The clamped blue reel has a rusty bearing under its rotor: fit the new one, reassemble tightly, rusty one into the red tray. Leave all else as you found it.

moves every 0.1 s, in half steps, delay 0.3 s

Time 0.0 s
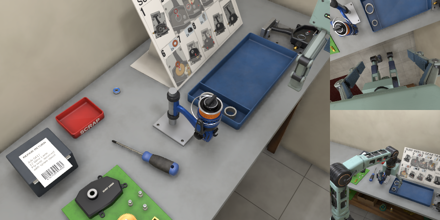C551 R573619371501600500570500572138e612535294

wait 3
R500502500e498488501
Re498480504
Re498476504
Re498474504
Re497470507
Re497468507
Re496464508
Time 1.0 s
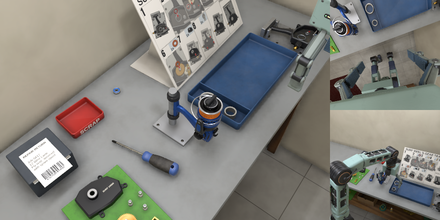C551 R573619371501600500570500572138e612532295

Re494462509
Re495460511
Re495460511
Re494460512
Re494462512
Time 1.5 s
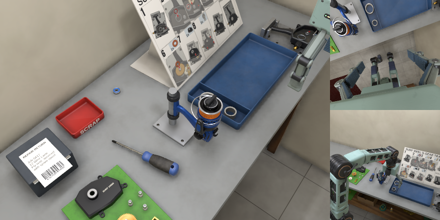C551 R573619371501600500570500572138e611523297

Re495462513
Re493462515
Re491462516
Re491464516
R502500499e493468515
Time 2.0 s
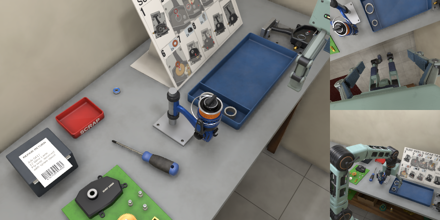C551 R572619371501600500570500572138e609512301

Re495474511
R500498500e496480508
Re497484507
R500498500
Re498494501
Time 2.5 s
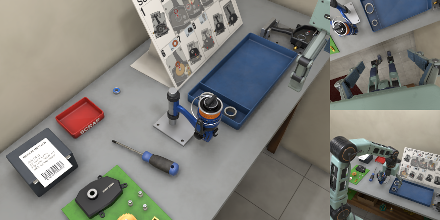C551 R573619371501600500570500572138e607504305

hold
hold
hold
hold
B501501500
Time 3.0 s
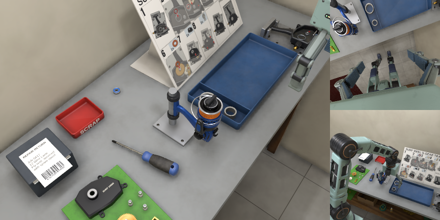C551 R573619371501600500570500572138e606501306

B504504500
B511510500
B518517500
B524524500
B529529500
B532532500
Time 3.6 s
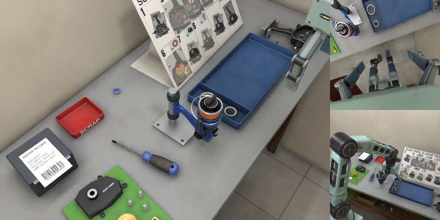C551 R569619371500600500570500572138e604501306

B534533500
B535534500
B535534500
B533533500
B530530500
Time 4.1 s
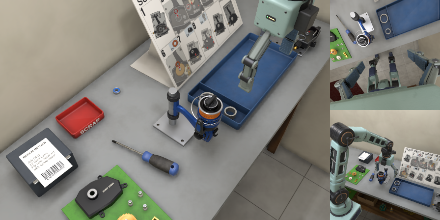C551 R545619371500600500570500572138e582501306

B525524500
B520519500
B514513500
B507507500
hold
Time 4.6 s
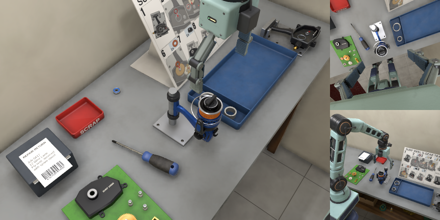C551 R522619371501600500570500572138e558501306

hold
hold
hold
hold
hold
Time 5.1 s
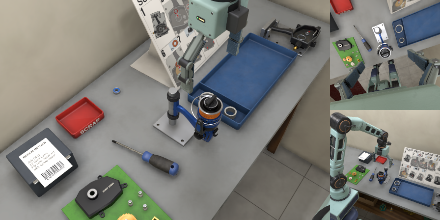C551 R519619371501600500570500572138e553501306

R502502499500514500460
R502504496500530500460
R502506496500536500460
R502506496500536500460
R502506496500534500460
R502506496500534500460
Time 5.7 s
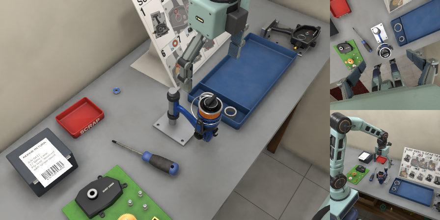C551 R519619371501600500577500564128e553501306

R502506496500536500460
R503506498500536500472
R503504498500534500500
R502504496500534500500
R501506497500534500500
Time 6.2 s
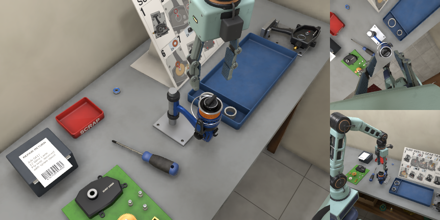C551 R520621370500600500594500535057e552501305

R502506499500536500500
R502506499500536500500
R502506496500534500500
R502506496500534500500
R502506499501534502500
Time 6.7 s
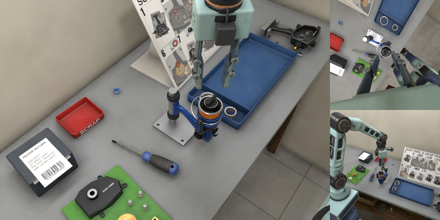C551 R520622369500600500600500503044e551501305

R500506500501534502500
R502506499500536500500
R502506499499536498500
R501508497500536500500
R501506497500534500500
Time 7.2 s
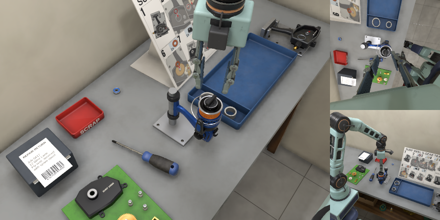C551 R521624369500600500596500470044e551501305

R502506499500534500500
R500506500500534500500
R500508500500534500500
R502506499500536500500
R502506499500536500500
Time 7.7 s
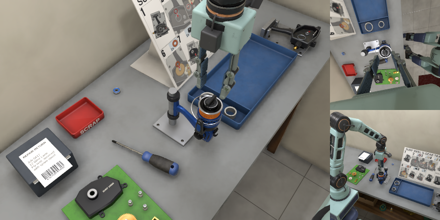C551 R521626368500600500580500441044e549501305

R500508500500534500500
R500508500500534500500
R500506500500532500500
R500506500500530500500
R500504500500520500500
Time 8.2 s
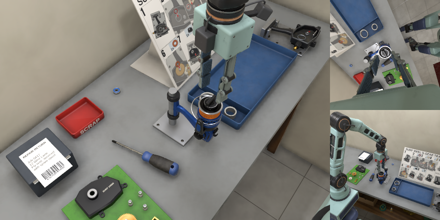C551 R521628368500600500557500418044e548502306

R500502500500510500500
hold
hold
hold
R500516500501502502500
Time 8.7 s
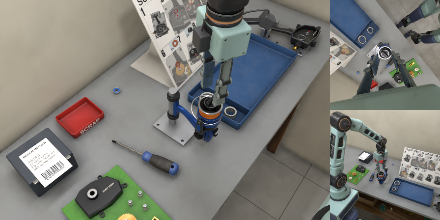C551 R521629368500600500537500407044e547502306

R500532500
R500536500500502500500
R500528500500502500500
R500516500500502500500
R502508499
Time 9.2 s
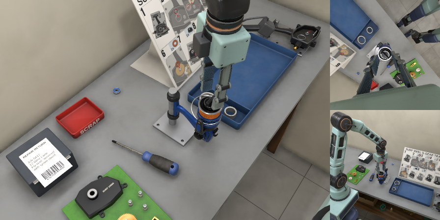C551 R521633368500600500536500407044e546503308

R500504500
hold
hold
hold
R500498500500500500460
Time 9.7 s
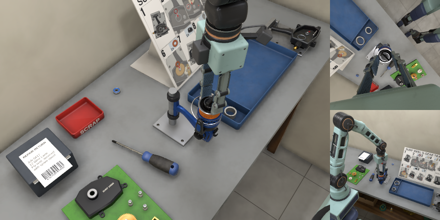C551 R521637368500600500535500406044e544504310

R500498500500500500460
R500500500500500500460
R500500500500500500466
hold
hold
R500500500500476500500
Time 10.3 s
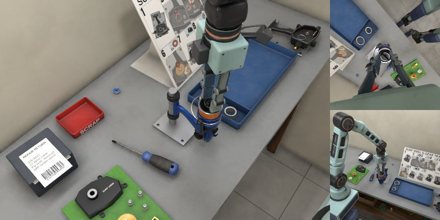C551 R521636368500600500535500406031e544504310

R500500500500436500500
R500500500500406500500
R500500500500396500500
R499500498500394500500
R499500498500394500500
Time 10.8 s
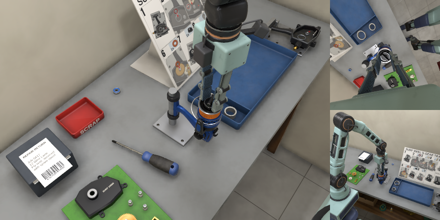C551 R521636368500600500562500421030e545504311

R499500498500396500500
R499500498500394500500
R499500498500396500500
R499500498500396500500
R499500498500396500500
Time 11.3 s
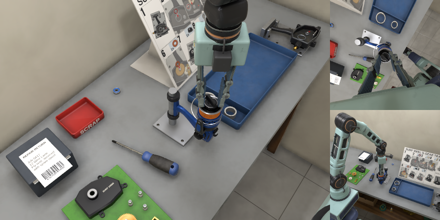C551 R521636368500600500600500508030e548504313

R499500498500396500500
R501500497500396500500
R501500497501396502500
R501500497501394502500
R499500498502394499500
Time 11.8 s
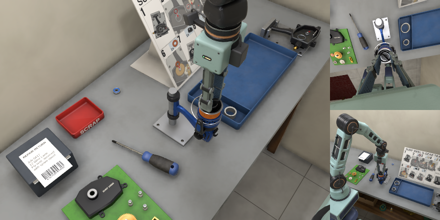C551 R521636368500600500550500587030e552504315

R499500498502396499500
R499500498501396502500e524502510
R499500498501394502500
R499500498501394502500
R499500498501394502500
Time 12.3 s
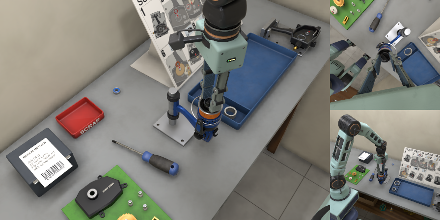C551 R521636368501600500456501590030e556505317

R499500498501394502500
R499500498499420503500
R499500498499460503500
hold
hold
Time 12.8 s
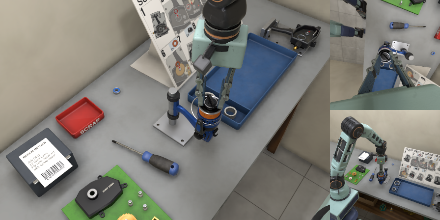C551 R521636368501600500401501515030e561505320

R499500498499500503510
hold
hold
R501502502500502500500
R501502502500510500500
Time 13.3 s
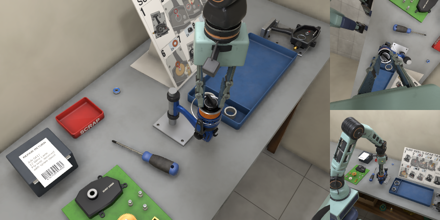C551 R521636368500600500400500504037e563506320

R500500500500546500500
R500498500500584500500
R498500501500604500500
R499500503500608500500
R501500502500608500500
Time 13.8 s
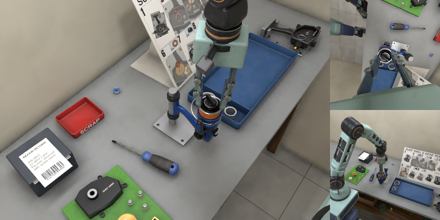C551 R521636368500600500404500528041e562505320

R502500499499608498500
R500500500497608499500
R498500501500608500500
R500500500500608500500
R502500499500608500500
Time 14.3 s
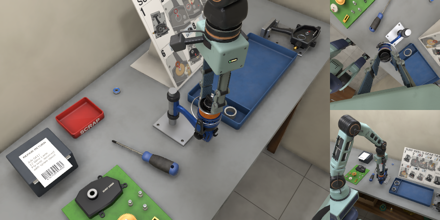C551 R521636368500600500472500596041e557505317

R501500502500606500500
R500500500500608500500
R500498500500608500500
R500500500498608501500
R500500500498608501500
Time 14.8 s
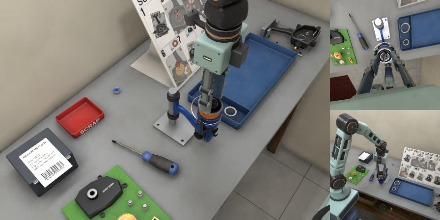C551 R521637368500600500566500575041e552504315

R500500500500608500500
R500500500500608500500
R499500498500608500500
R500500500499606498500e491500497
R500500500500606500500
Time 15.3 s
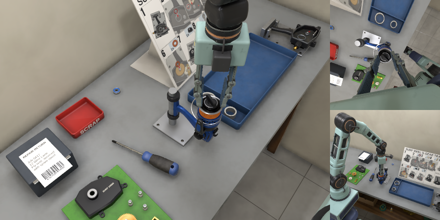C551 R521636368500600500599500484041e548504312

R501500502500608500500
R500500500498608501500
R500500500498608501500
R500500500500608500500
R500500500500608500500
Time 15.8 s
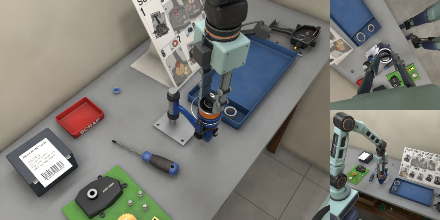C551 R521636368500600500540500408041e545504311

R499500498500598500500
R500500500500562500500
hold
hold
R500500500500500500460
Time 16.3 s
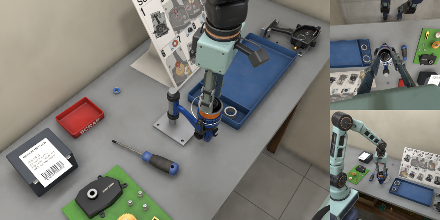C551 R521636368500600500449500414041e540505309

hold
hold
hold
hold
hold
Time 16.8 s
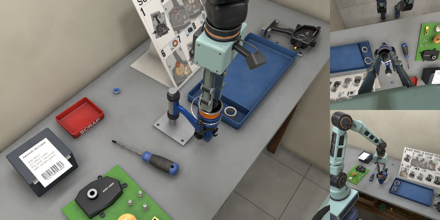C551 R521636368499600500445500417031e539505308

R502500499500492500500
R502500499500454500500
R502500499502416499500
R500500500502396499500
R500500500502392499500
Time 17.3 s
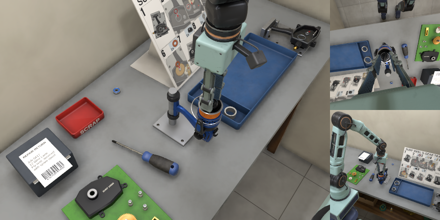C551 R521636368499600500450500413031e540505308

R500500500502390499500
R500500500502392499500
R500500500502392499500
R500500500501394502500
R501500502501394502500
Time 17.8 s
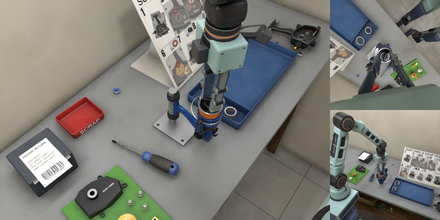C551 R521636368500600500544500410031e543504310

R500500500500392500500
R500500500501392502500
R500500500501392502500
R500500500501390502500
R500500500501392502500
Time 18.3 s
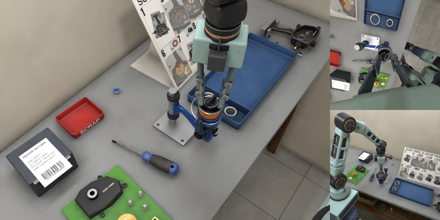C551 R521636368500600500599500488030e547504312

R500500500500392500500
R498500501500392500500
R498500501500392500500
R498500501500392500500
R500500500500392500500
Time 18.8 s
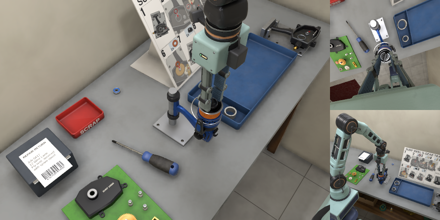C551 R521636368500600500563500577030e551504314

R500500500501392502500
R500500500501392502500e524502513
R500500500500394500500
R499500498501394502500
R499500498501392502500
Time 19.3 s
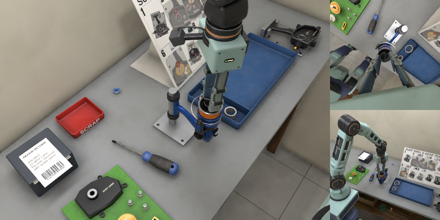C551 R521636368500600500467500594031e556504316

R499500498501390502500
R499500498501400502500
R499500498501438502500
hold
hold
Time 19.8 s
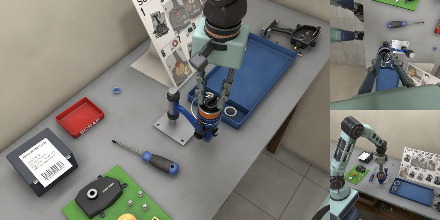C551 R521636368500600500403500524030e561505320

hold
R499500498501500502510
hold
R500500500
hold
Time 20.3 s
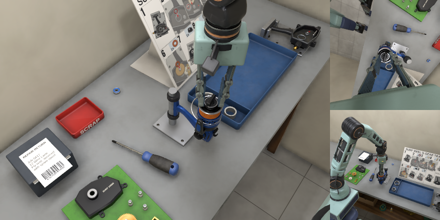C551 R521636368501600500400501506031e562505321

R501500502498524501500
R500500500498566501500
R498500501500596500500
R500500500499608498500
R500500500499608498500
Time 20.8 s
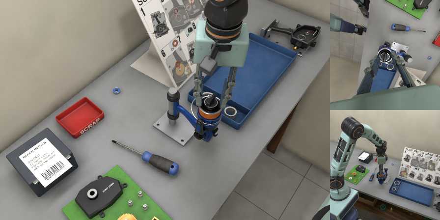C551 R521636368500600500402500519041e562505320

R501500502500606500500
R500500500500608500500
R500500500500608500500
R500500500500608500500
R500500500499608498500
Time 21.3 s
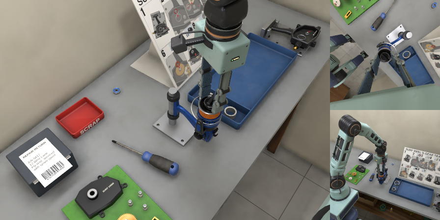C551 R521636368500600500462500592041e557504317

R500500500497608499500
R500500500500606500500
R500500500500608500500
R499498498500608500500
R500500500500608500500
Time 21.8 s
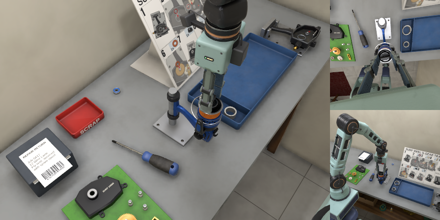C551 R521636368500600500558500581041e552504315

R500500500500606500500
R500500500500606500500
R500500500500606500500e492502496
R500500500498606501500
R503500501498608501500
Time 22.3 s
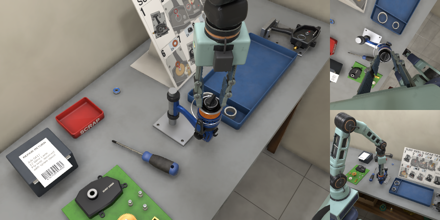C551 R521636368500600500600500494041e548504313

R500500500500608500500
R500500500500608500500
R500500500500608500500
R500500500500608500500
R500500500500606500500
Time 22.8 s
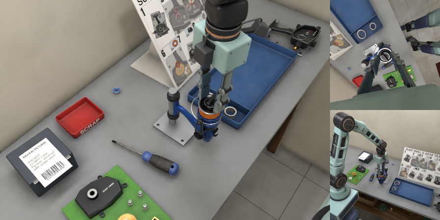C551 R521636368500600500548500413041e545504311

R500500500500606500500
R500500500500582500500
R500500500500542500500
hold
hold
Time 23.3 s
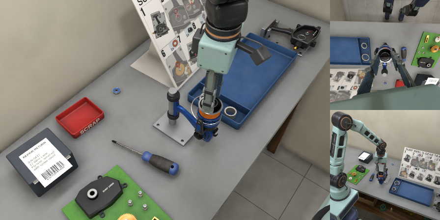C551 R521636368500600500454500411041e540504309

R500500500500498500460
hold
hold
R500500500
hold
